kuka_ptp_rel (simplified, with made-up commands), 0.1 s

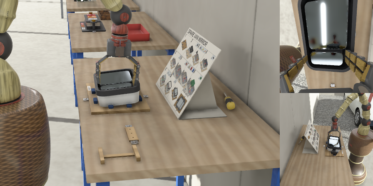R joints 6 18 10 118 5 37 104, 494 -32 92, -5 6 -100, 91 -41 -7, 132. Torso joints 229. Base. Camera -339 -1538 658, 50 80 -33, 85 -53 1

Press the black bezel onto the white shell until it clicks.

PTP_REL {A1 -0.22, A2 0.46, A3 -0.72, A4 -1.32, A5 0.18, A6 2.63, A7 0.20}
